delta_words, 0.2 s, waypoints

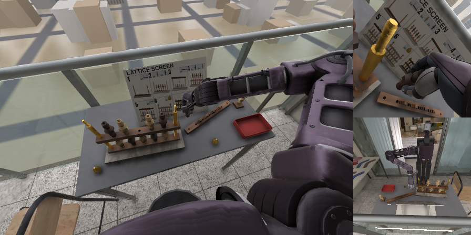R 48 444 362, 0 100 -1, -39 1 92, 26, tips 13 21 104, 18 60 106, 4 59 105, -10 63 103, -23 62 92. Base. Head -15 54. Camera 623, 0 81 58, 100 0 0

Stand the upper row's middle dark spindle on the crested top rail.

R right 11 down 58 near 7 ccw 1 close 15t501521493i500488497m500491497r500500500l500499499 B500500500 E503498
